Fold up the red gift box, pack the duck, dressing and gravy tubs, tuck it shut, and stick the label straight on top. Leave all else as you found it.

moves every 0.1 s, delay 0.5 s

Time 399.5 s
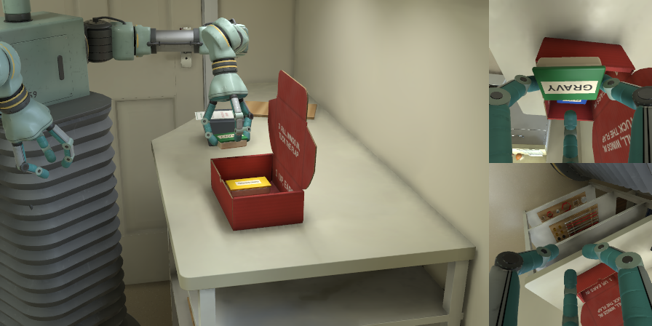C521 R404618550526591533555458572035t500474646i522513646m478512646e323586521 L495628610512592463568520571064t500544647i538476647m473485645e490587698

Lt500491499i490510498m505503499
L501501501499500500500t500490499i488511498m506503499
Lt500491499i490510498m504502499
L500499501t500493499i493509498m500499500
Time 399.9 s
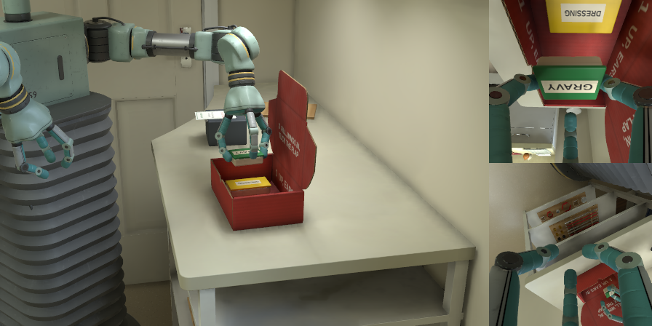C521 R404618550526590533555457572035t500474646i522513646m478512646e323586521 L504631587509592463573519565070t500545646i539476647m467481646e488588678

L500500501t500495499i496508499m496498501
L501507502t500496499i497507499m495497501
L502517502t500497500i497506500m495497501
L502528503
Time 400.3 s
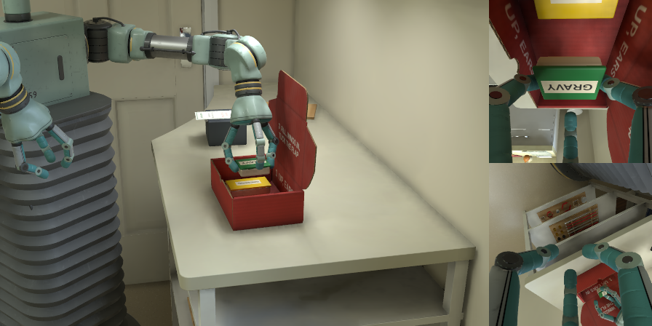C521 R404618551526591533555457572035t500474646i522513646m478512646e322586521 L505633586509592462573519565065t500544647i538476647m472484645e488589677

L501535502t500493499i493508499m501501500
L500536502t500491499i489510498m505503499
L499532501t500490498i488510497m506504498
L499523501i490510498m504502499
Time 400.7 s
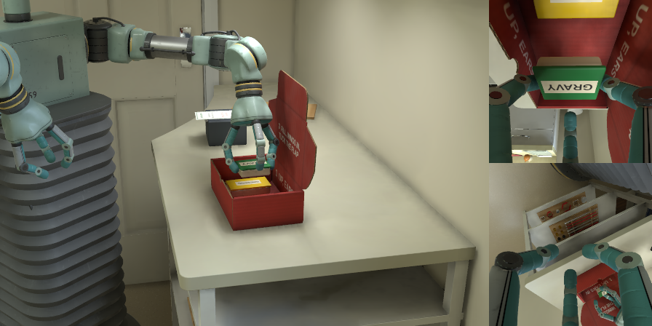C521 R404618550526590533555457572035t500474646i522513646m478512646e322586521 L505634586509592462573520565069t500545647i539476647m469482646e488591678

L499515501t500493499i493509498m499500500
L499507501t500495499i496509499m497498501
Lt500496499i497507499m495497501
Lt500496500
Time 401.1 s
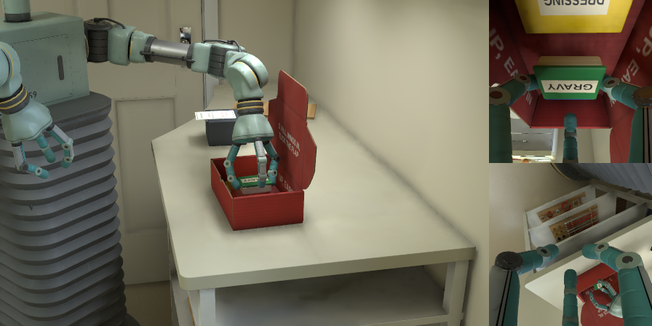C521 R404618550526590533555457572035t500474646i522513646m478512646e322586521 L506646586509592462573520565067t500544647i539476647m470482646e487598678

hold
Lt500493499i492509498m502501499
Lt500490498i490510498m505503499
hold
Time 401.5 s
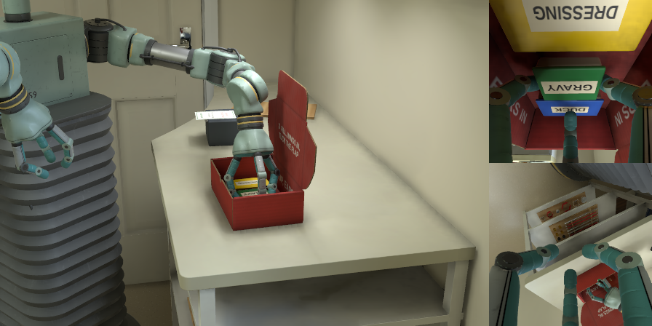C521 R404618550526590533555457572035t500474646i522513646m478512646e322586521 L506652586509592462573520565067t500545647i538476647m470483645e487601678

L500499502t500491499
L500499503t500493499i492510498m499500500
Lt500495500i495508499m497498501
Lt500496499i496507499m496497501
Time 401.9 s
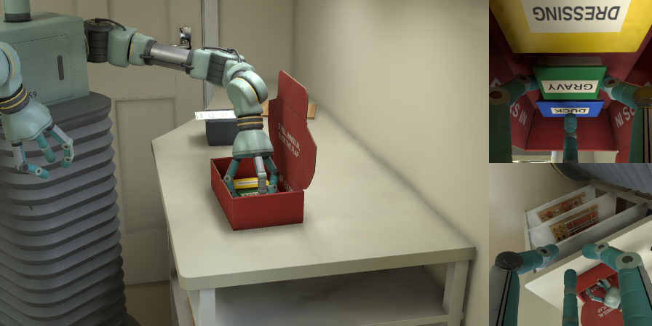C521 R404618550526590533555457572035t500474646i522513646m478512646e322586521 L506652586509592462573520565069t500545647i539476647m468482645e487601678

Li497506499m496497501
Lt500496499
Lt500493499i493508499m501501500
Lt500497500i496504500m501501500
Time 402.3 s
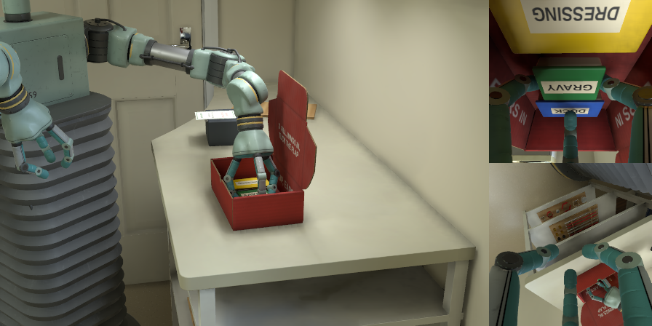C521 R404618550526590533555457572035t500474646i522513646m478512646e322586521 L506652587509592462573519565066t500544647i538476647m471484645e487601678

Lt500501500i499500500
Lt500502500i501499500m499499500
Lt500503500i503499500m497498500
Lt500503500i504498500m496497500
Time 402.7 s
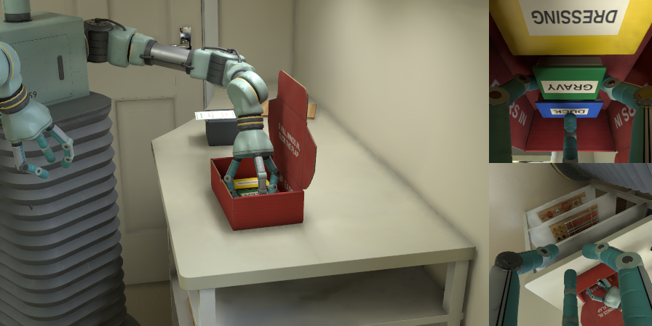C521 R404618550526590533555457572035t500474646i522513646m478512646e322586521 L506652587509592462573520565070t500545646i539476647m468481646e487601678

Lt500507500i507497500m489494500
Lt500508500i508496500m486492501
Li505498500
Lm493496500
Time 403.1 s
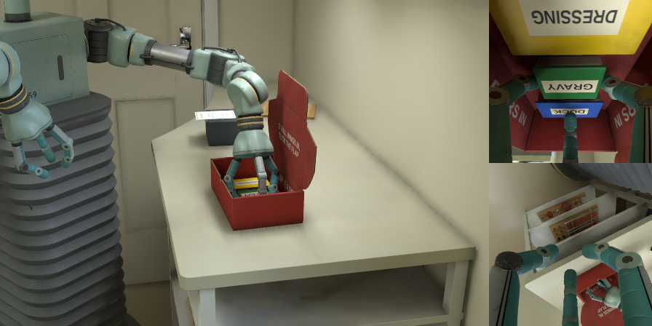C521 R404618550526590533555457572035t500474646i522513646m478512646e322586521 L506652587509592462573520565071t500547647i540475647m468481646e487601678

Lm497498500
L499498501m498499500
L499496501
L499488501
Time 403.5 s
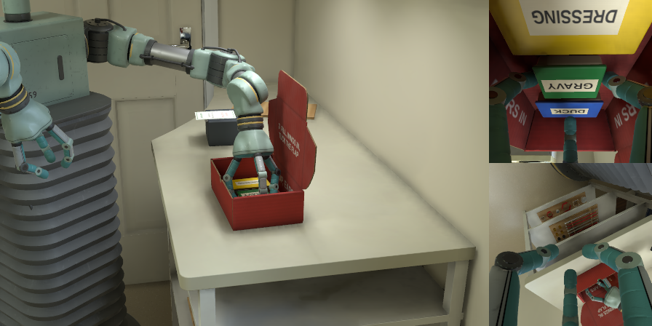C521 R404618550526590533555457572035t500474646i522513646m478512646e322586521 L506652587509592462573520565093t500555647i548471647m455474647e487601678

L499477501
L498462502
L496449504
L490443509500500501500
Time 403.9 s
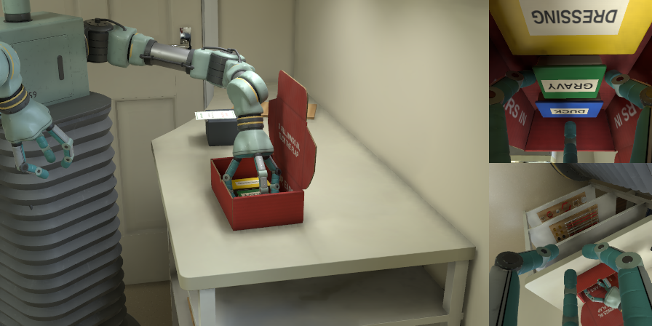C521 R404618550526590533555457572035t500474646i522513646m478512646e322586521 L506652587509592462573520565096t500556647i548472647m452472647e487601678

L481444516500500503500
L474453527501499507500
L470463540502499511500
L470473551502498515500
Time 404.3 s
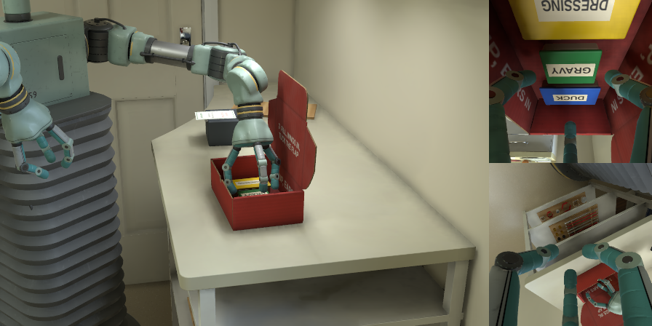C521 R404618550526590533555457572035t500474646i522513646m478512646e322586521 L505639587509592462573520565096t500556647i548472647m452472647e488594679

L471480558502498517500
L472484561502498518500
L472486562503499518500
L473488557503499516500
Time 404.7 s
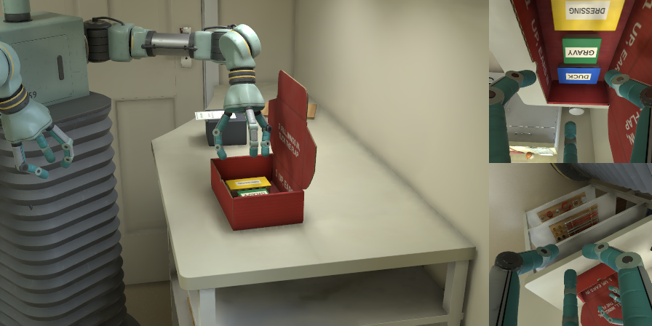C521 R404618550526590534555457572035t500474646i522513646m478512646e322586521 L498624595504593463571524566096t500556647i548472647m452472647e489585685

L477489548502499514500
L483492534502499510500
L491495519
L496498507
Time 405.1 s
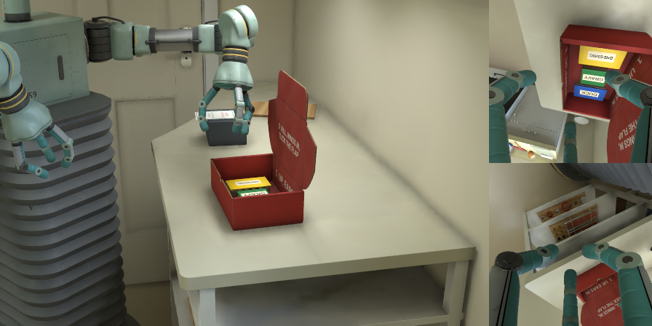C521 R404618551526590533555457572035t500474646i522513646m478512646e322586521 L487618615486593465564536568096t500556647i548472647m452472647e489584703

L499499501500500501500
L499499500
hold
B501498502
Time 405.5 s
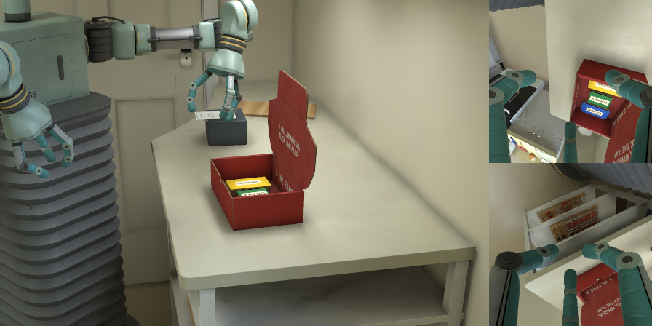C521 R404618551526591533555457572035t500474646i522513646m478512646e323586521 L481615629474591467558542570096t500556647i548472647m452472647e488585714

B502492509
B505484520
B507475532
B510467542
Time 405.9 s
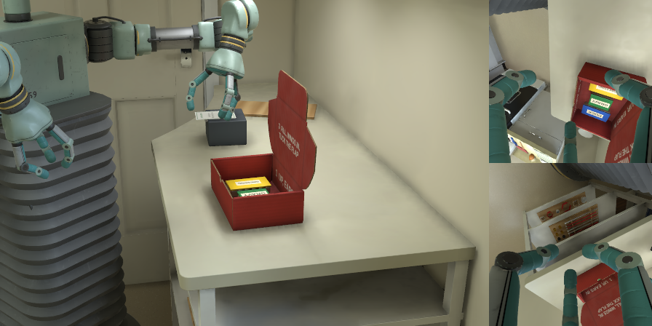C521 R404618550526591533555457572035t500474646i522513646m478512646e323586521 L481615629473591467557542570096t500556647i548472647m452472647e488585714

B513459551
B516452559
B518447567
B520443573
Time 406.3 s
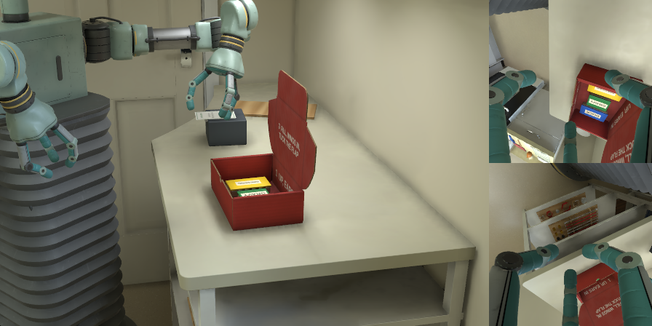C521 R408617548525591534551458575035t500474646i522513646m478512646e327586514 L480615631475590465554543573096t500556647i548472647m452472647e483585715

B522439578
B523436582
B523435584
B523435583
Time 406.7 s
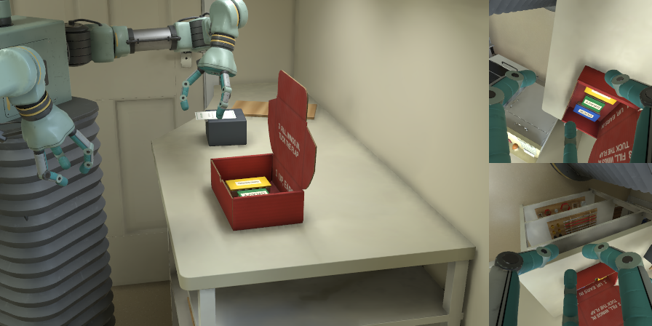C521 R419618539519591538538458582035t500474646i522513646m478512646e345586492 L476615632481591462541542581096t500556647i548472647m452472647e465585716

B523436582
B522438579
B521441575
B519445570
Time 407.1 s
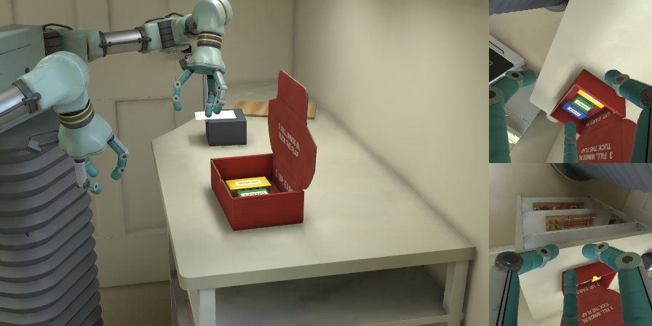C521 R437618530509591542518457589035t500474646i522513646m478512646e376586468 L471615634490591459521542588096t500556647i548472647m452472647e441585714

B517450563
B514457555
B511464546
B509472536
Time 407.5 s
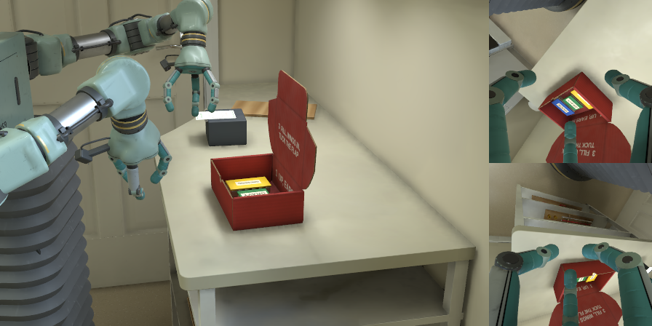C521 R459618525498590543495457590035t500474646i522513646m478512646e411586452 L466615635501591458498542591096t500556647i548472647m452472647e418585706

B506480525
B503489514
hold
hold
